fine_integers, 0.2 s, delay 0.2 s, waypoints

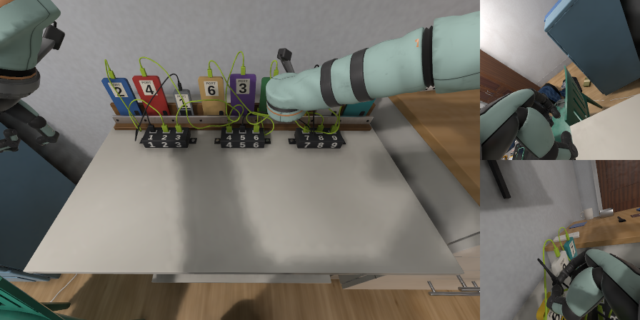R 725 -188 161, 89 -2 -46, 0 -100 4, 1, tips 15 29 90, 16 47 92, 5 38 53. L 444 323 213, -1 0 -100, 34 -94 0, 15, tips 14 -20 90, 14 -58 91, 6 -37 62. Base. Head 0 33. Camera 238 1 436, 64 0 -77, 0 -100 0
72542,-18837,16060,26531,326,16133,57,1463,2928,9035,1552,4654,9155,539,3837,5259,44427,32269,21330,-30935,-5455,103,1482,1420,-2011,9041,1448,-5820,9116,557,-3685,6193,0,0,0,9,5752

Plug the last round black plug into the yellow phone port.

72620,-18913,16018,26549,396,16036,31,1526,3713,8662,1705,3901,8684,542,3810,5208,44430,32253,21340,-30925,-5455,102,1479,1449,-2007,9037,1475,-5820,9115,558,-3686,6204,0,2,0,58,5752
